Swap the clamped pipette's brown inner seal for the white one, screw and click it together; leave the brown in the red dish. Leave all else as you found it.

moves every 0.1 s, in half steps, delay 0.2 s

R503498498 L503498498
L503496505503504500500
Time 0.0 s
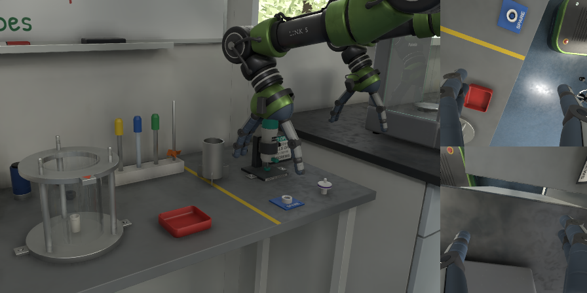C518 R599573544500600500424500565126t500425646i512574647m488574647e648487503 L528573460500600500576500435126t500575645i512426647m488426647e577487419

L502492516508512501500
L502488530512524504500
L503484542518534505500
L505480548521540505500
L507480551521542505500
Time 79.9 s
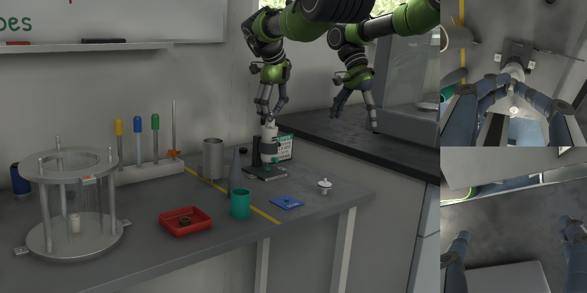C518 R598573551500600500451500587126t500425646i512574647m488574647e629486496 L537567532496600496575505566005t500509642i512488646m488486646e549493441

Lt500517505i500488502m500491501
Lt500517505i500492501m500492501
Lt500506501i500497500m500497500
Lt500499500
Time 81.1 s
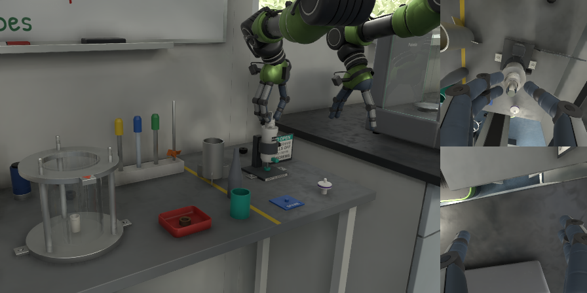C518 R598573551500600500451500587126t500425646i512574647m488574647e629487495 L536567532496600496575505566029t500524646i512478647m488478647e549493440

hold
L501498494
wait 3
L501478494
L501454494
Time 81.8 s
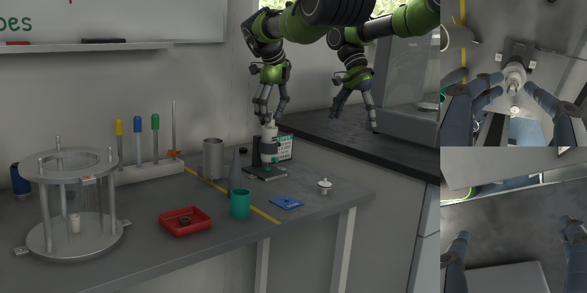C518 R598573551500600500451500587126t500425646i512574647m488574647e629487495 L536567531496600496575505566029t500524646i512478647m488478647e549493440

L500426493
L495410486500498500500t500503499i500496500m500496500
L479414463500490500500t500512499i500488500m500488500
L463432433500480500500t500512500i500488500m500488500
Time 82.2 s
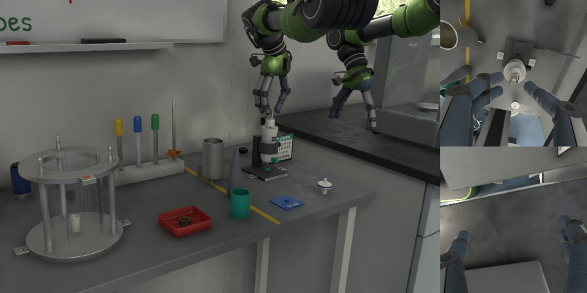C518 R598573551500600500451500587126t500425646i512574647m488574647e629487495 L536560531496600497575505566029t500524646i512478647m488478647e550495438

L447460408498470501500t500509500
L438480392498466501500
L434494385498464501500i500498500m500498500
L433500384498464501500
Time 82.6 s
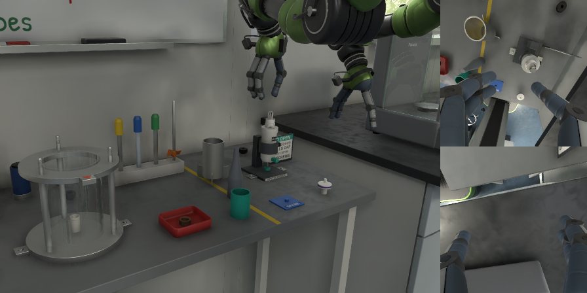C518 R598573551500600500451500587126t500425646i512574647m488574647e629487495 L529549518496600496565505576053t500536646i512466647m488466647e550502426

L434508385498462501500
L437516393498462501500
L448538409498470501500
L462558432500482500500
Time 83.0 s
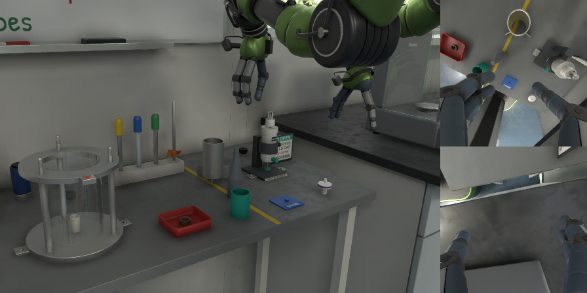C518 R598573551500600500451500587126t500425646i512574647m488574647e629487495 L518550500497600495547506588054t500536645i512465647m488465647e551508411

L478578459
L491586480500496500500
L497580492
L500568497
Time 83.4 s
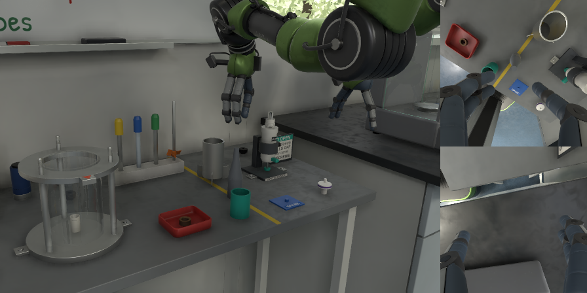C518 R598573551500600500451500587126t500425646i512574647m488574647e629487495 L513559491498600495540506591054t500536645i512465647m488465647e553510405

L500544497
hold
hold
hold
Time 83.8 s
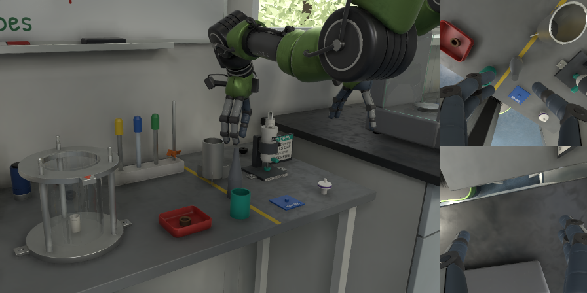C518 R597573551500600500451500587126t500425646i512574647m488574647e629487496 L513570491498600494540506592054t500536645i512465647m488465647e553511404

hold
hold
hold
L501498502
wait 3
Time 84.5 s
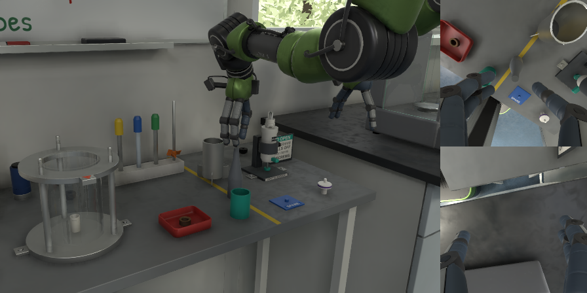C518 R598573551500600500451500587126t500425646i512574647m488574647e629487495 L513570491498600495540506592054t500536645i512465647m488465647e553511404

L502518499
L502538499
L502566499
L502582499
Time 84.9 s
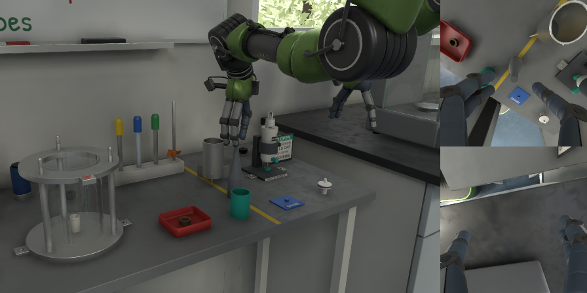C518 R598573551500600500451500587126t500425646i512574647m488574647e629487495 L513572491498600495540506592054t500536645i512465647m488465647e553510404

L502590496500502500500
L500586497
L500574497
L500562497
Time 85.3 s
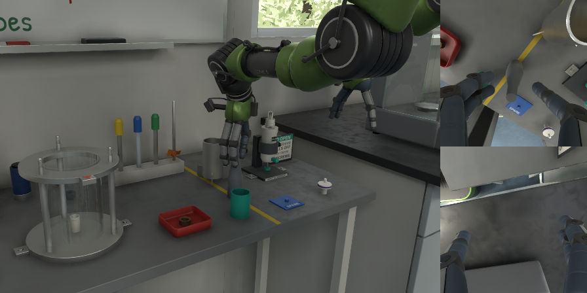C518 R598573551500600500451500587126t500425646i512574647m488574647e629487495 L513585491498600494540506591054t500536645i512465647m488465647e552510406

L500548497
L502534499
L502520499
hold
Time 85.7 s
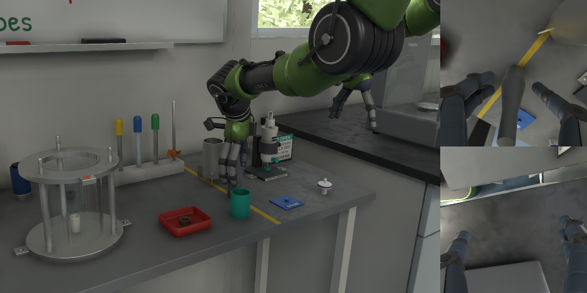C518 R598573551500600500451500587126t500425646i512574647m488574647e629487495 L513595491498600494540506591054t500536645i512465647m488465647e550509409

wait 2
Lt500496500i500504500m500504500
Lt500488500i500512500m500512500
Lt500488500i500512500m500512500
Lt500488500i500512500m500512500
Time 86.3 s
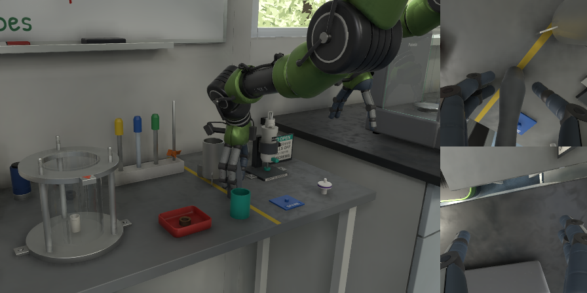C518 R598573551500600500451500587126t500425646i512574647m488574647e629487495 L513597491498600494540506591051t500534645i512467647m488467647e550509410

Lt500495499i500504499m500504499
Lt500481493i500515495m500515495
Lt500467482i500526489m500526489
Lt500459473i500534483m500534483
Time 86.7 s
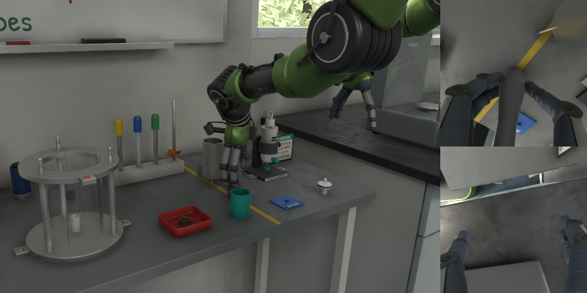C518 R598573551500600500451500587126t500425646i512574647m488574647e629487495 L513597491498600494540506591028t500523645i512478647m488477647e550509410

Lt500461475
Lt500463477i500535483m500535483
hold
hold
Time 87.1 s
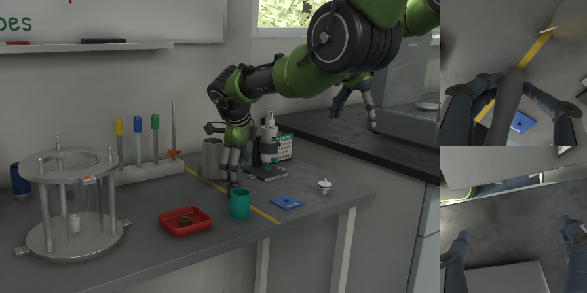C518 R598573551500600500451500587126t500425646i512574647m488574647e629487495 L513597491498600494540506591023t500519643i512478646m488478646e550509410

L500478497
L502452499
L502422499
L503402498
L503390498
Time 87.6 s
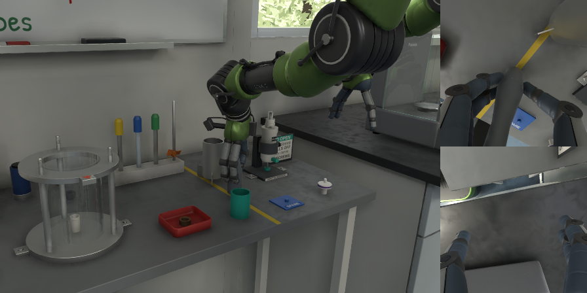C518 R597573551500600500451500587126t500425646i512574647m488574647e629487495 L513593491497600495540506591023t500519643i512478646m488478646e550509409

L502386496
L502386499
L501386502
L505386507
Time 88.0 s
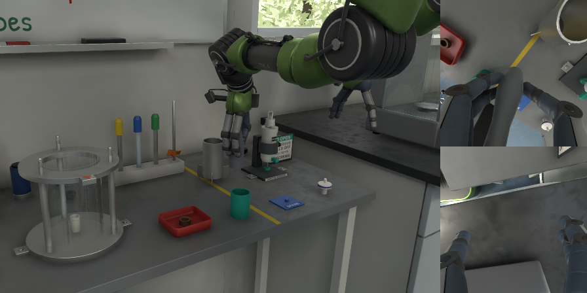C518 R598573551500600500451500587126t500425646i512574647m488574647e629487495 L513573491497600495540506591023t500519643i512478646m488478646e553511404

L510386515
L520390528t500464479
L528398544500502500500
L542412566500508500500
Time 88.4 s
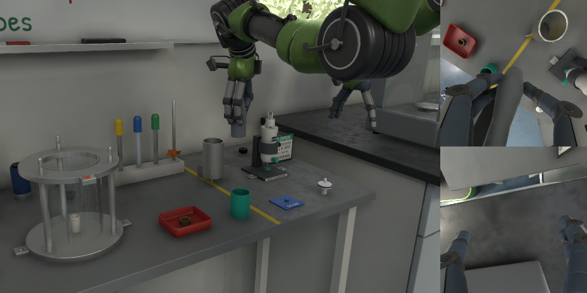C518 R597573551500600500451500587126t500425646i512574647m488574647e629487496 L514555494497600495540506591023t500519643i512478646m488478646e552510406

L553430585500514500500
L563452603500516500500
L568474611500516500500
L571488614500516500500
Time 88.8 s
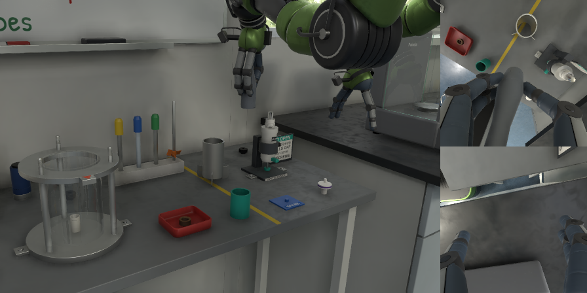C518 R598573551500600500451500587126t500425646i512574647m488574647e629487495 L522543506497600495546506589023t500519643i512478646m488478646e550506417

L571498611500514500500
L563516600500512500500
L552536581502510499500
L533552550
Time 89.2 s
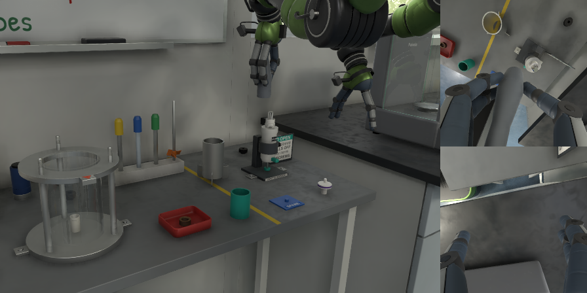C518 R598573551500600500451500587126t500425646i512574647m488574647e629487495 L532542523496600494552507585023t500519643i512478646m488478646e551501428

L516554523
L505540504
L500520497i500536482m500535482
hold
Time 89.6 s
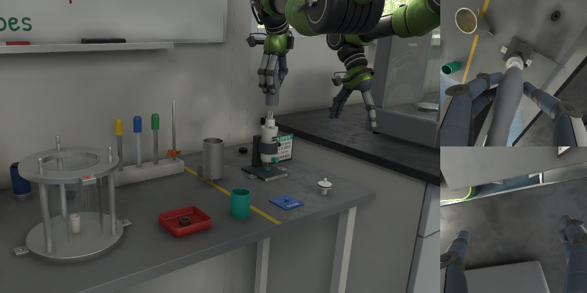C518 R598573551500600500451500587126t500425646i512574647m488574647e629487495 L537551532497600494555507583023t500519643i512478646m488478646e552496436

hold
hold
hold
hold
hold
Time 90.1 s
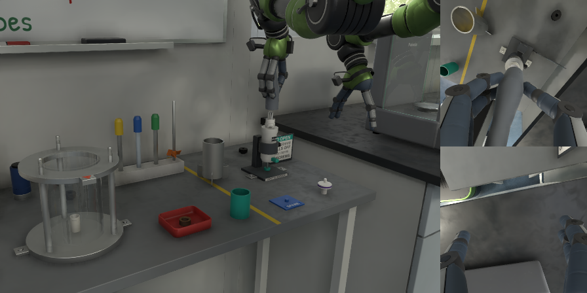C518 R598573551500600500451500587126t500425646i512574647m488574647e629487495 L537552532497600495555506583023t500519643i512478646m488478646e552496436

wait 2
L500504497497500502500
L500512497495500503500
L500524497493500505500
L500534497493500505500t500465480
L500540497
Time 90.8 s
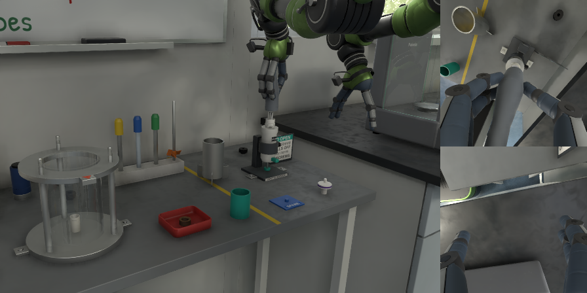C518 R598573551500600500451500587126t500425646i512574647m488574647e629487495 L537553532495600493555509583023t500519643i512478646m488478646e552496437

L500540497
L500534497
L500526497
L500518497
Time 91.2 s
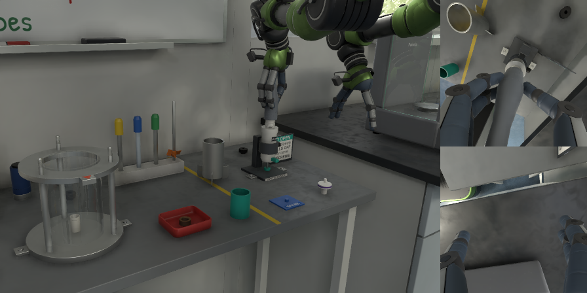C518 R598573551500600500451500587126t500425646i512574647m488574647e629487495 L537560532494599491555511583023t500519643i512478646m488479646e552495438

L500512497
L500508497
hold
hold
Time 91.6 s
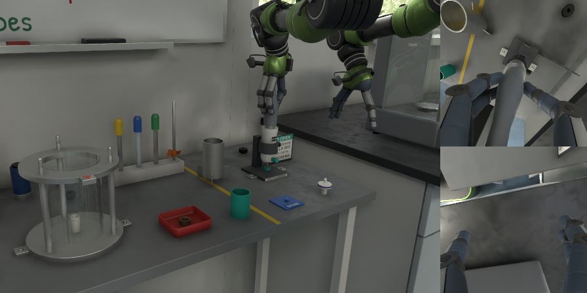C518 R598573551500600500451500587126t500425646i512574647m488574647e629487495 L537563532494599491555511583023t500519643i512478646m488478646e552495439

hold
L500502497505522497500
L499502496508548494500
L501502494505584497500
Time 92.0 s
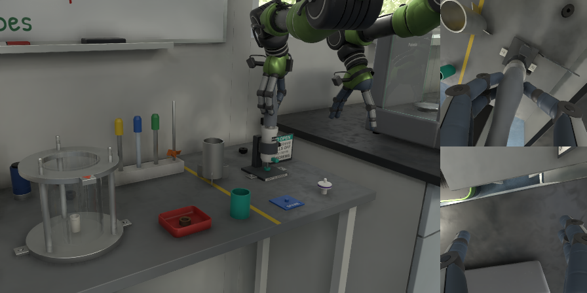C518 R598573551500600500451500587126t500425646i512574647m488574647e629487495 L537563532494599491555511583023t500519643i512478646m488479646e552495439

L501502494500614500500
L502502496496636505500
L502502496496644508500
L501502494498648511500
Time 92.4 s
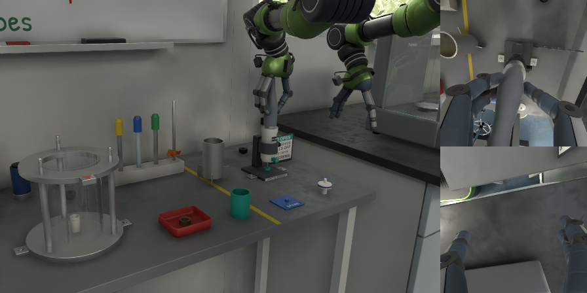C518 R598573551500600500451500587126t500425646i512574647m488574647e629487495 L537563531492600496587509549023t500519643i512479646m488479645e550492441

L501502494501648512500
L498502494501648509500
L497502495502648506500
L495502496501648504500
